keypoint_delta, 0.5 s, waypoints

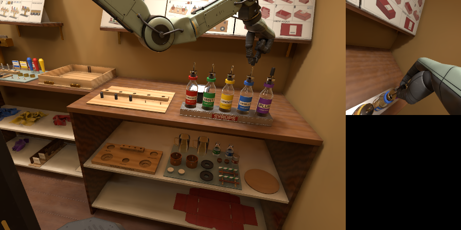R 356 147 860, 5 100 2, 91 -5 42, 3, tips 21 40 149, 21 69 151, 8 54 76, -13 52 67. Base. Camera 439, 2 45 89, 100 -4 0

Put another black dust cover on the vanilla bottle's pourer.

R501508500503500502495501498t501511497i502489497m500500500r500500500 B500500500
